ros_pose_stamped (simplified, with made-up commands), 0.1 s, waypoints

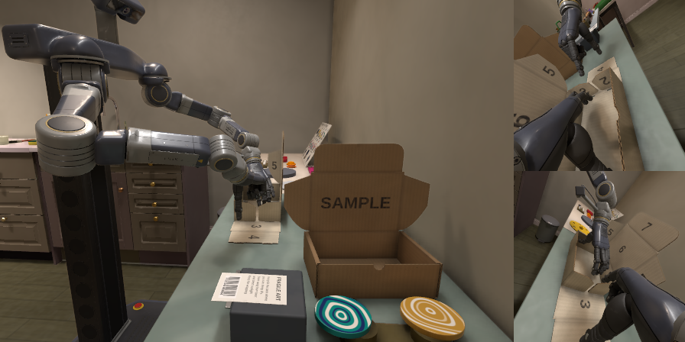R 503 -137 81, 7 20 -98, 34 91 21, 72, tips 15 -12 123, 15 106 124, 6 43 74, -10 40 67, -21 39 60. L 498 53 32, 4 0 -100, -38 92 -1, 96, tips 15 36 106, 21 -130 107, 4 -130 108, -12 -131 104, -31 -125 83. Base. Camera 614 -932 357, -11 97 -21, 99 11 -1
right_pose: {position: {x: 0.5027, y: -0.1367, z: 0.0806}, orientation: {x: 0.178, y: 0.978, z: 0.105, w: 0.019}}
right_gripper: {position: 0.0717}
right_thumb: {thumb_x: 0.0148, thumb_y: -0.0121, thumb_z: 0.1229}
right_index: {index_x: 0.0154, index_y: 0.1058, index_z: 0.1236}
right_middle: {middle_x: 0.0061, middle_y: 0.0435, middle_z: 0.0742}
right_ring: {ring_x: -0.0101, ring_y: 0.0400, ring_z: 0.0665}
right_little: {little_x: -0.0211, little_y: 0.0387, little_z: 0.0597}
left_pose: {position: {x: 0.4985, y: 0.0532, z: 0.0324}, orientation: {x: -0.194, y: 0.981, z: -0.002, w: 0.018}}
left_gripper: {position: 0.0960}
left_thumb: {thumb_x: 0.0152, thumb_y: 0.0364, thumb_z: 0.1064}
left_index: {index_x: 0.0211, index_y: -0.1298, index_z: 0.1070}
left_middle: {middle_x: 0.0043, middle_y: -0.1300, middle_z: 0.1078}
left_ring: {ring_x: -0.0121, ring_y: -0.1311, ring_z: 0.1040}
left_little: {little_x: -0.0307, little_y: -0.1250, little_z: 0.0832}
base: {forward: 0.0000, left: 0.0000, turn_left: 0.000}

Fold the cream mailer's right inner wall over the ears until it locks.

right_pose: {position: {x: 0.5091, y: -0.1408, z: 0.0752}, orientation: {x: 0.178, y: 0.978, z: 0.105, w: 0.019}}
right_gripper: {position: 0.0519}
right_thumb: {thumb_x: 0.0153, thumb_y: 0.0030, thumb_z: 0.1239}
right_index: {index_x: 0.0148, index_y: 0.0906, index_z: 0.1247}
right_middle: {middle_x: 0.0061, middle_y: 0.0435, middle_z: 0.0741}
right_ring: {ring_x: -0.0102, ring_y: 0.0404, ring_z: 0.0665}
right_little: {little_x: -0.0208, little_y: 0.0387, little_z: 0.0597}
left_pose: {position: {x: 0.4981, y: 0.0574, z: 0.0314}, orientation: {x: -0.213, y: 0.977, z: -0.001, w: 0.015}}
left_thumb: {thumb_x: 0.0152, thumb_y: 0.0264, thumb_z: 0.1144}
left_index: {index_x: 0.0211, index_y: -0.1192, index_z: 0.1161}
left_middle: {middle_x: 0.0043, middle_y: -0.1195, middle_z: 0.1168}
left_ring: {ring_x: -0.0121, ring_y: -0.1201, ring_z: 0.1131}
left_little: {little_x: -0.0282, little_y: -0.1166, little_z: 0.0927}
base: {forward: 0.0001, left: 0.0000, turn_left: 0.000}
